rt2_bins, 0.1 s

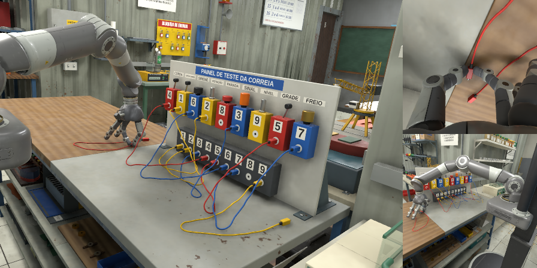R 680 393 22, 6 -3 -100, -35 94 -5, 8, tips 0 -15 175, 30 123 159, 0 16 176, -30 119 162. Base. Camera -18 -828 467, 65 71 -27, 75 -65 9

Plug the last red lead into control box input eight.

0 123 128 137 128 128 128 255 128 130 127 128 126 129 128 126 126 128 126 130 128 128 128
